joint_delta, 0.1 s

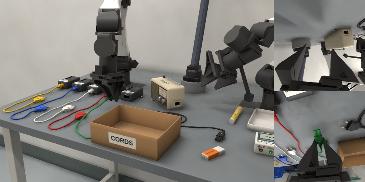R joints 25 10 110 50 93 26, 336 -162 826, 17 2 -98, 2 100 2, 19. L joints 43 -51 157 37 46 -66, 133 106 852, -17 -80 -57, 86 -40 32, 75. Camera 1121 368 1169, -83 -46 -32, -49 87 -1

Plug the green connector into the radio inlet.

R540528459510497487490
